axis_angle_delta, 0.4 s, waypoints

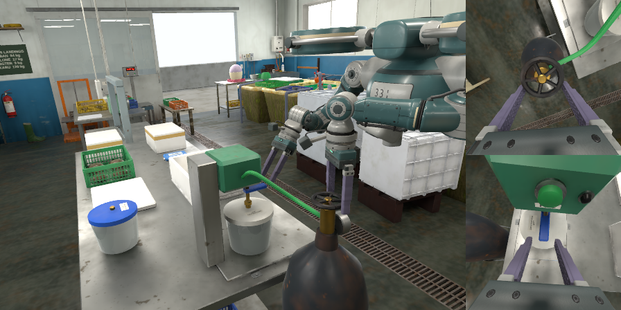R 370 -249 237, 56 0 -83, 0 -100 0, 47. L 378 78 291, -1 0 -100, -35 -94 0, 76. Camera 886 580 653, -40 -86 -32, -89 44 -6

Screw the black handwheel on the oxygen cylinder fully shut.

right position: 0.1 0.0 0.0
left position: 0.5 0.6 0.0; rotation: 0.00 -0.02 -1.00 19.1; gripper: 6.6
